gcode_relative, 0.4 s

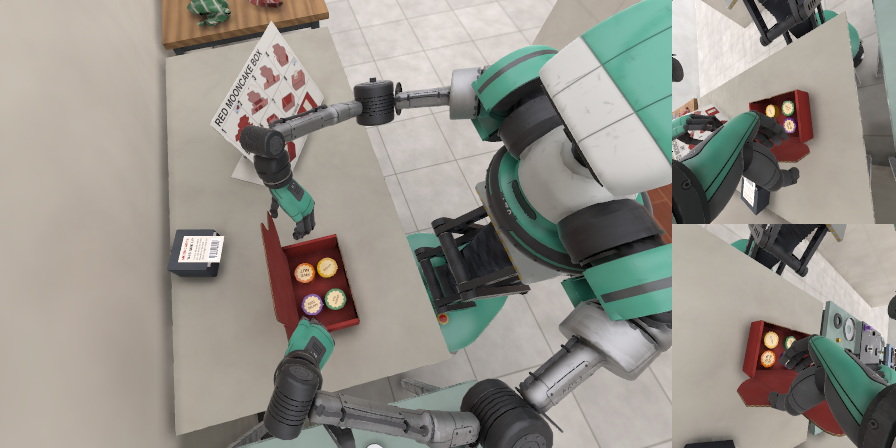R 579 -124 993, 47 7 -88, -78 51 -37, 46, tips 15 16 124, 21 77 125, 4 77 125, -13 78 122, -27 80 109. L 602 171 995, 46 -4 -88, 73 58 36, 46, tips 15 -16 124, 21 -77 126, 4 -77 125, -12 -78 122, -27 -80 109. Base. Camera 518 201 1639, -7 -40 -91, -97 23 -3

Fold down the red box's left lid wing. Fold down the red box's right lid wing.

T1 G91 G1 X35.7 Y-22.1 Z8.8 A-1.9 B-1.2 C6.1 S45.9
T2 G91 G1 X14.6 Y-7.3 Z5.1 A2.2 B-2.1 C-9.0 S46.4
